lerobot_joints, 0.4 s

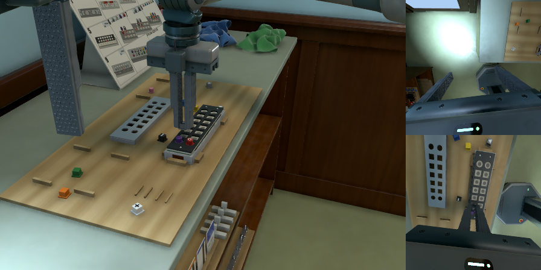R joints 87 47 -87 117 -92 91 -11, 534 -223 69, 0 1 -100, -99 16 0, 12. L joints 112 48 -87 108 -70 103 -117, 540 260 284, 0 0 -100, 0 -100 0, 128. Torso joints 602. Base. Camera 358 489 459, 16 -85 -50, -98 -19 1
{"right_j1.pos": 87.0, "right_j2.pos": 47.0, "right_j3.pos": -87.2, "right_j4.pos": 117.3, "right_j5.pos": -91.5, "right_j6.pos": 91.1, "right_j7.pos": -10.5, "right_grip.pos": 9, "left_j1.pos": 112.2, "left_j2.pos": 47.7, "left_j3.pos": -87.5, "left_j4.pos": 107.6, "left_j5.pos": -69.7, "left_j6.pos": 103.2, "left_j7.pos": -117.4, "left_grip.pos": 100, "t1.pos": 601.9, "forward.pos": 0.0, "left.pos": 0.0, "turn_left.pos": 0.0}

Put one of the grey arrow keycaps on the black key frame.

{"right_j1.pos": 86.1, "right_j2.pos": 47.0, "right_j3.pos": -87.6, "right_j4.pos": 117.3, "right_j5.pos": -92.6, "right_j6.pos": 90.5, "right_j7.pos": -11.0, "right_grip.pos": 5, "left_j1.pos": 112.2, "left_j2.pos": 47.7, "left_j3.pos": -87.5, "left_j4.pos": 107.7, "left_j5.pos": -69.7, "left_j6.pos": 103.2, "left_j7.pos": -117.4, "left_grip.pos": 100, "t1.pos": 602.0, "forward.pos": 0.1, "left.pos": 0.1, "turn_left.pos": 0.0}
